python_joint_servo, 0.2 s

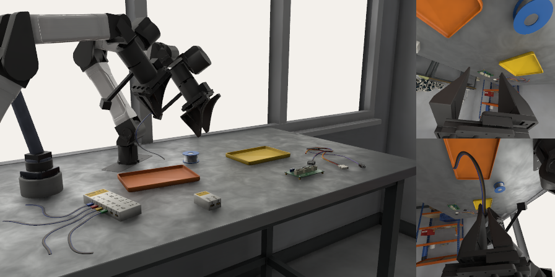R joints 72 34 52 56 94 5, 231 193 184, 26 56 -79, -91 42 0, 9. L joints -7 -29 132 42 87 -5, 308 324 115, 58 1 -81, -2 100 0, 62. Camera 730 -677 336, -36 91 -22, 93 37 -1
right.servo_j([1.251, 0.586, 0.907, 0.985, 1.637, 0.092])
right.gripper.move(0.009)
left.servo_j([-0.122, -0.510, 2.303, 0.731, 1.510, -0.085])
left.gripper.move(0.062)

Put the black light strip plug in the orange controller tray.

right.servo_j([1.284, 0.711, 0.793, 1.007, 1.701, 0.199])
right.gripper.move(0.000)
left.servo_j([-0.349, -0.543, 2.292, 0.807, 1.455, -0.182])
